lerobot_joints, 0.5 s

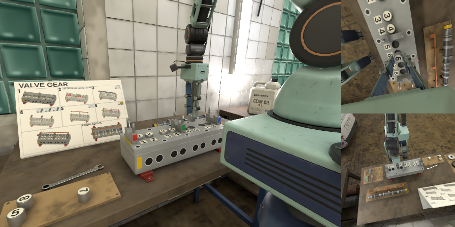R joints -14 24 -22 122 15 37 -108, 425 -36 988, -1 0 -100, 100 0 -1, 29. Torso joints 439. Base. Camera -89 393 1159, 81 -52 -27, -53 -85 2
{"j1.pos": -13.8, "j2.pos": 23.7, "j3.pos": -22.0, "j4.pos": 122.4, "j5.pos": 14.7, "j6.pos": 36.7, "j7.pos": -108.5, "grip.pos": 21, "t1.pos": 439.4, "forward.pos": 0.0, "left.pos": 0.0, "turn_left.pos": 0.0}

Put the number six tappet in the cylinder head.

{"j1.pos": -13.1, "j2.pos": 26.1, "j3.pos": -21.2, "j4.pos": 123.4, "j5.pos": 17.2, "j6.pos": 33.2, "j7.pos": -110.7, "grip.pos": 15, "t1.pos": 439.9, "forward.pos": 0.0, "left.pos": 0.0, "turn_left.pos": 0.0}
